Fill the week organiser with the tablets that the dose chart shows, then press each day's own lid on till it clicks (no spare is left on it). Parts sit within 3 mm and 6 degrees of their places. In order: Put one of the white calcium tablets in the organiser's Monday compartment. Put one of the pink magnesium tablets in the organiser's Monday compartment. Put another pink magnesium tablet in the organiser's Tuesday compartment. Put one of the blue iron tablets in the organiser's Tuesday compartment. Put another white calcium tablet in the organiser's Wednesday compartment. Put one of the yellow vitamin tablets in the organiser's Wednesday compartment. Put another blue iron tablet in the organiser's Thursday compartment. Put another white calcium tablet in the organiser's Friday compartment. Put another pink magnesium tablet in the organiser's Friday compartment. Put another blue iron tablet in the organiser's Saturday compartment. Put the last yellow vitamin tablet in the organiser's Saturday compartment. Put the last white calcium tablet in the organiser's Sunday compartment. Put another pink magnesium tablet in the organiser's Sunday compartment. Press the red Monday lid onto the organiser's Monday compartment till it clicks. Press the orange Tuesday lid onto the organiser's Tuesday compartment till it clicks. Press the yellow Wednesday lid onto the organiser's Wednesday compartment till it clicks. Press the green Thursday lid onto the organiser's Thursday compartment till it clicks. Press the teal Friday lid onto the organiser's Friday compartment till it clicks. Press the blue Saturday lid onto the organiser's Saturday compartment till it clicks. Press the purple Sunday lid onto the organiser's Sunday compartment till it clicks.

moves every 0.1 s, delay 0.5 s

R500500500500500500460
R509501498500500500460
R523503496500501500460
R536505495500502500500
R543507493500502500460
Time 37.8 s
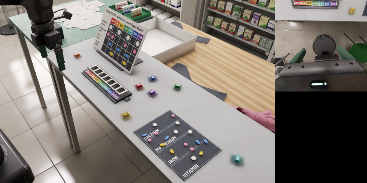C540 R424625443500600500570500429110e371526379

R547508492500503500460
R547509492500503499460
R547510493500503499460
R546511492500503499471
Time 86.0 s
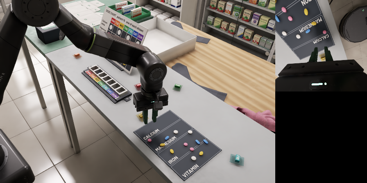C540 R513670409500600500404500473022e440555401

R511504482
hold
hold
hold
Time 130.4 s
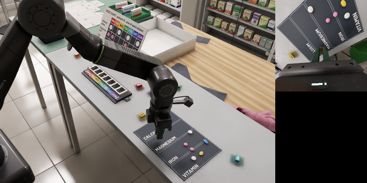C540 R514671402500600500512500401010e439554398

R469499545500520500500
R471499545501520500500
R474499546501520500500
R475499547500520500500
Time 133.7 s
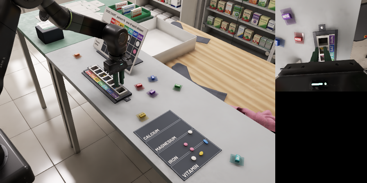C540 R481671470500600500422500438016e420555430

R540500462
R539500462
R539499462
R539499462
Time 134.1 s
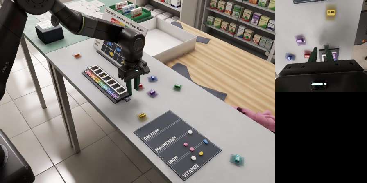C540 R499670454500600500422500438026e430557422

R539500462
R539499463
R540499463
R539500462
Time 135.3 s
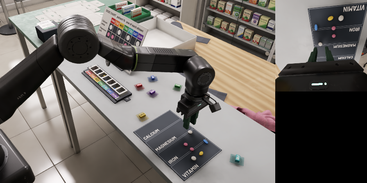C540 R548673408500600500422500438026e461582401

R498499501
hold
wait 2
R497506502
R495513504
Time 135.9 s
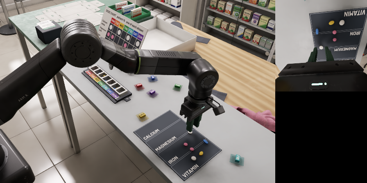C540 R548673408500600500422500438026e461582401

R496515503
R498512501
R499508500
R499505500
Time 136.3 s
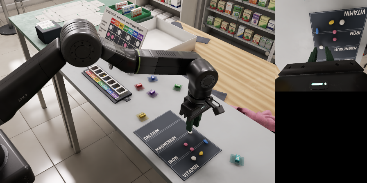C540 R548674408500600500422500438026e461582402

hold
hold
R499499500500500500486
hold
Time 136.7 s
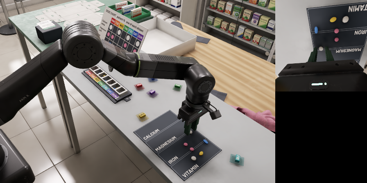C540 R547679409500600500422500438026e462584402

hold
R498499500
hold
hold
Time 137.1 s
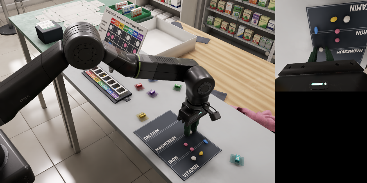C540 R547680409500600500422500438026e462585402

hold
hold
R499490500
R496481502
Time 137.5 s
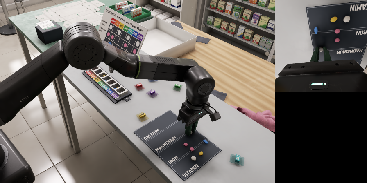C540 R547680409500600500422500438015e462585402

R486475510
R475477520
R466484527
R461493531
R459498532
R459499533
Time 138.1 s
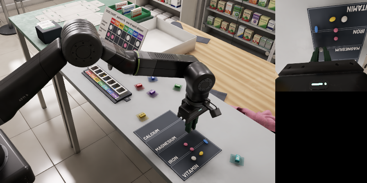C540 R545674411500600500422500438015e459580403

R460499533
R460498532
R459499532
R459499532
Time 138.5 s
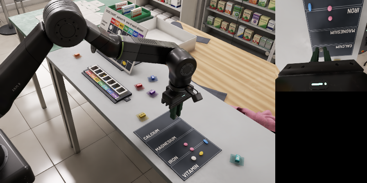C540 R530670424500600500422500438015e449568409

R459499533
R459499532
R460499532
R460499532
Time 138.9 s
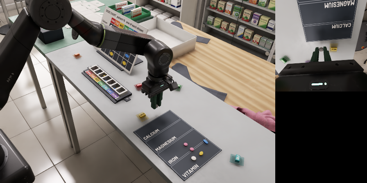C540 R512670438500600500422500438015e438560415

R460501532
R463504529
R474509521
R486512511
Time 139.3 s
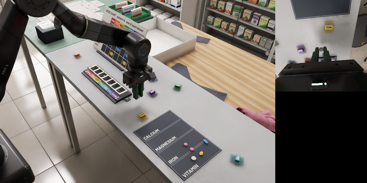C540 R493670453500600500422500438015e428555421

R494509504
hold
hold
R500499499
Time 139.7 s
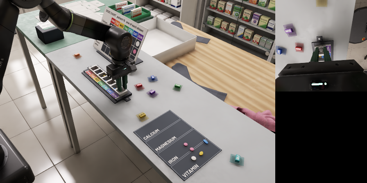C540 R480672464500600499422500438015e420553427

hold
hold
hold
R500500498
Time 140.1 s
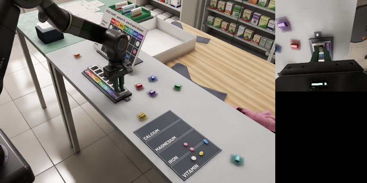C540 R479675465500600500422500438015e420554428

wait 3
R499499500501500500505
hold
R500499499500500500500
hold
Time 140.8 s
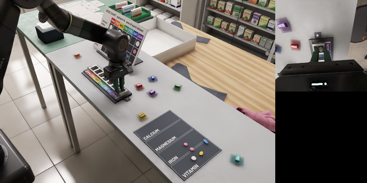C540 R479675464500600500422500438015e421554428

hold
hold
R502495496
R508487489
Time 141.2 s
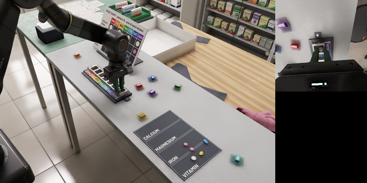C540 R479675465500600500422500438020e421554428

R518485478500500500504
R528490468
R534497461
R535499459
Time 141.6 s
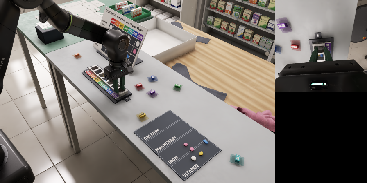C540 R480674464500600500422500438020e421554428

R534499459
R534499459
R534500459
R535500460
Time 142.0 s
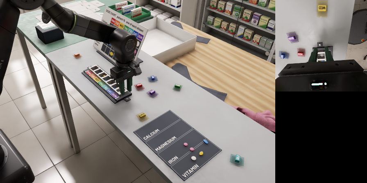C540 R491670452500600500422500438024e426553421

R535499460
R534499460
R534499459
R534500459
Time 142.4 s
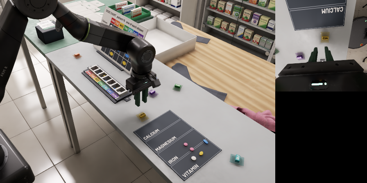C540 R506670434499600500422500438024e435556413

R534499460
R534499460
R532502463
R528506468
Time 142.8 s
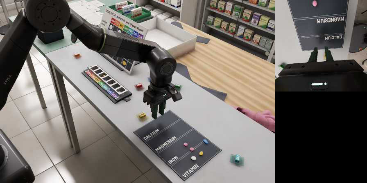C540 R524670415499600500422500438024e445561405

R519506478
R507503489
R500499498
hold
